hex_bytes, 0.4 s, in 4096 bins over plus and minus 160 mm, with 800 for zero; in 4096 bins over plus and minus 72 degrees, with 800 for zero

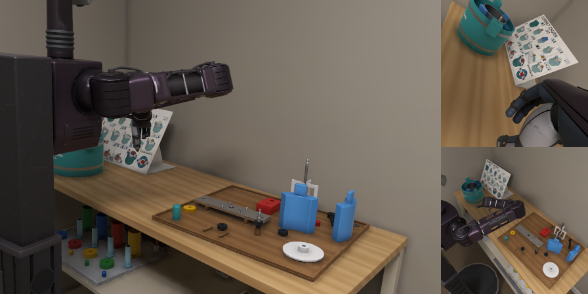R -262 339 1405, 2 100 5, -23 -4 97, 24, tips 13 21 105, 20 58 106, 6 58 105, -8 34 55, -18 33 50. Base. Camera 547, 2 22 97, 100 -7 0

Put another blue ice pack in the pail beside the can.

21279585983181A8C6B0B800800800800800800800800800800800800800800800800800800
